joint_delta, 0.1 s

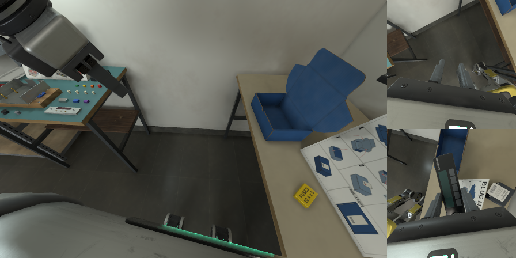R joints 66 82 -32 100 99 -101 -16, 409 -417 1149, 34 21 -91, 58 -81 3, 45. L joints 93 65 -45 141 108 -106 46, 299 210 1154, 39 -12 -91, -50 -86 -9, 33. Torso joints 429. Base. Head 12 52. Camera 114 15 1296, 61 13 -78, 20 -98 0

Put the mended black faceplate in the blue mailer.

R578406438504449484582491 L505497501495504496500500 T496 B500500500 E500499
